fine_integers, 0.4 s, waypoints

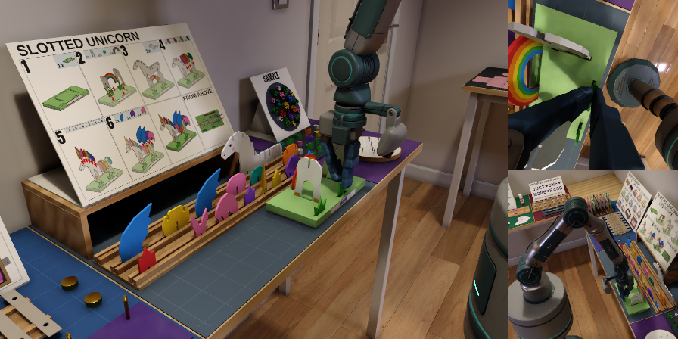R 445 -182 57, -1 1 -100, -98 18 1, 3. Base. Camera 245 666 471, 40 -82 -41, -90 -45 0
44483,-18178,5691,20027,-24113,-213,285,0,0,0

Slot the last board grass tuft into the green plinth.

44580,-18119,5239,20034,-24121,-180,0,40,-3,-12
